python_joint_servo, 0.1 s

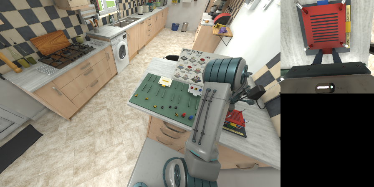R joints -14 42 -46 101 27 46 50, 551 -206 69, 0 -18 -98, -100 2 0, 31. Torso joints 582. Base. Camera -6 183 669, 59 27 -76, 42 -91 0
arm.servo_j([-0.240, 0.739, -0.796, 1.758, 0.471, 0.801, 0.874])
arm.gripper.move(0.031)
torso.move(0.582)
base.move(0.000, 0.000, 0.000)

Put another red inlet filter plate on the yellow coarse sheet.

arm.gripper.move(0.044)
